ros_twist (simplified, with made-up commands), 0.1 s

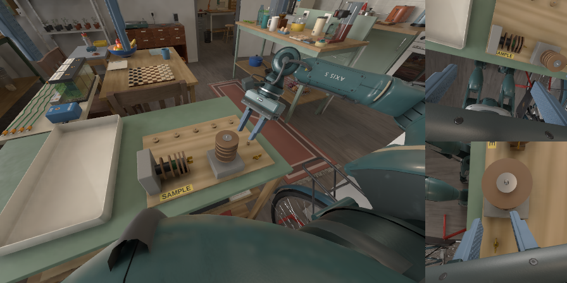R 384 -257 165, -11 44 -89, 97 24 0, 41. L 412 59 424, 0 0 -100, 0 -100 0, 110. Base. Head -22 46. Camera 104 -30 483, 64 -25 -72, -37 -93 0

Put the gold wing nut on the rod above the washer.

right_twist: {linear: {x: -0.028, y: -0.151, z: -0.152}, angular: {x: 0.01, y: -0.02, z: -0.34}}
right_gripper: {position: 0.031}
left_twist: {linear: {x: 0.000, y: 0.000, z: 0.000}, angular: {x: 0.00, y: 0.00, z: 0.00}}
left_gripper: {position: 0.110}
cmd_vel: {linear: {x: 0.000, y: 0.000}, angular: {z: 0.00}}
head: {pan: 0.00, tilt: 0.00}
